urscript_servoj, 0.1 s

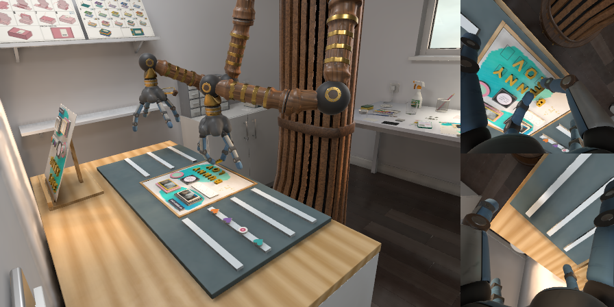R joints 80 13 -65 111 12 -115 -11, 522 -431 155, 0 -1 -100, 100 0 0, 195, tips 0 -110 179, 146 0 158, 0 109 178, -146 0 158. L joints 44 23 -96 105 23 -102 58, 466 -9 77, -1 1 -100, -100 0 1, 27, tips 0 22 179, 134 0 166, 0 -24 179, -134 0 166. Torso joints 614. Base. Camera 1046 874 505, -55 -75 -36, -79 60 -6
servoj([1.4030, 0.2195, -1.1321, 1.9304, 0.2142, -2.0090, -0.1898]) # right
rq_move(0) # right
set_thumb([0.000, -0.110, 0.179]) # right
set_index([0.146, 0.000, 0.158]) # right
set_middle([0.000, 0.109, 0.178]) # right
set_ring([-0.146, 0.000, 0.158]) # right
servoj([0.7657, 0.3984, -1.6774, 1.8292, 0.4076, -1.7794, 1.0060]) # left
rq_move(220) # left
set_thumb([0.000, 0.022, 0.179]) # left
set_index([0.134, 0.000, 0.166]) # left
set_middle([0.000, -0.024, 0.179]) # left
set_ring([-0.134, 0.000, 0.166]) # left
set_torso([0.614])
set_base([0.000, 0.000, 0.0000])

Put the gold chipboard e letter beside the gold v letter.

servoj([1.4029, 0.2192, -1.1319, 1.9291, 0.2150, -2.0080, -0.1899]) # right
set_index([0.145, 0.000, 0.158]) # right
set_ring([-0.146, 0.000, 0.157]) # right
servoj([0.5949, 0.4032, -1.5768, 1.7752, 0.4098, -1.7573, 1.0623]) # left
rq_move(240) # left
set_thumb([0.000, 0.020, 0.178]) # left
set_middle([0.000, -0.020, 0.177]) # left
set_base([0.000, 0.000, 0.0002])
